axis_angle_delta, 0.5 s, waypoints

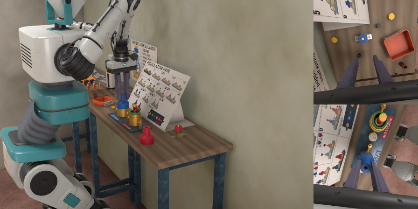R 349 61 102, 0 0 -100, -99 -15 0, 28. L 459 303 79, 0 0 -100, -100 2 0, 43. Base. Camera -354 -1477 629, 47 82 -32, 87 -50 0

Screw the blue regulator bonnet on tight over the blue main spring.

right position: 0.0 -0.1 0.0; rotation: -0.18 0.04 -0.98 0.4; gripper: 4.2
left position: 0.0 0.0 0.0
base: 0.0 0.0 0.0
